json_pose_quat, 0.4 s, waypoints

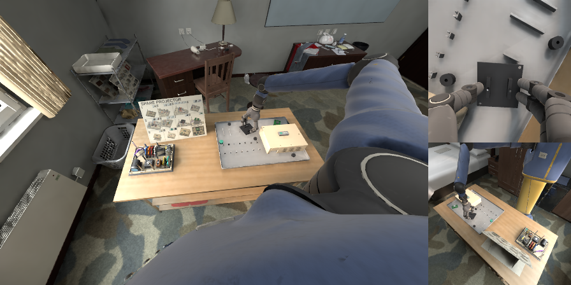R 700 -610 832, 3 8 -100, 100 5 4, 68, tips 0 -44 177, 15 46 178, -15 46 178. Base. Head -26 53. Camera 123 -42 1650, 54 -26 -80, -43 -90 0
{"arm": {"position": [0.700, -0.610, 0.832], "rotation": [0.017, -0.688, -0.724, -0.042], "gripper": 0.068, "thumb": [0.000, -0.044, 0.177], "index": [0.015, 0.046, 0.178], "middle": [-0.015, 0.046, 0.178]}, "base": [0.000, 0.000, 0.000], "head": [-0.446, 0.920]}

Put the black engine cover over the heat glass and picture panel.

{"arm": {"position": [0.701, -0.608, 0.889], "gripper": 0.053, "thumb": [0.000, -0.029, 0.174], "index": [0.015, 0.034, 0.177], "middle": [-0.015, 0.034, 0.177]}}
